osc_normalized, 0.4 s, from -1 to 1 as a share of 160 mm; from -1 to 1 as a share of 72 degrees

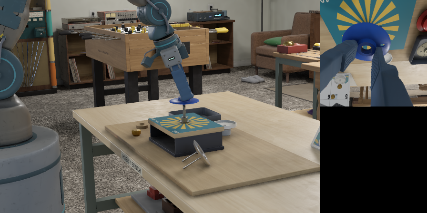R 542 -1 162, 35 -2 -94, 33 94 11, 30. Camera -70 -1352 460, 36 91 -22, 93 -37 -4

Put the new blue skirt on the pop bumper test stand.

[0.001, 0.003, -0.084, 0.001, 0.001, -0.007, 0.53]
